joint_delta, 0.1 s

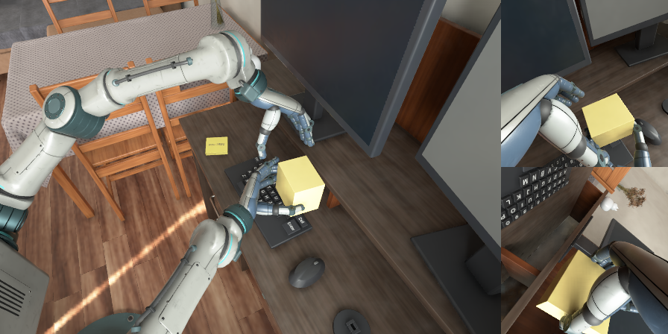R joints 114 10 62 79 -13 27 -146, 715 151 192, 100 6 -7, -6 100 0, 88, tips 16 -5 123, 21 101 120, 4 95 123, -12 95 120, -29 103 97. L joints 129 25 61 45 -35 -83 58, 709 183 297, 1 -34 -94, -98 -19 6, 93, tips 15 7 122, 21 -101 120, 4 -102 122, -12 -103 119, -28 -100 99. Torso joints 596. Camera 563 -244 745, 10 65 -75, 98 -19 -2

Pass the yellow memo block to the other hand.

R506484511523509515487485t498538498i499484503m500490500r500496501l500500500 L499516495533488522499499t500500500i500500500m500500500r500500500l500500500 T501
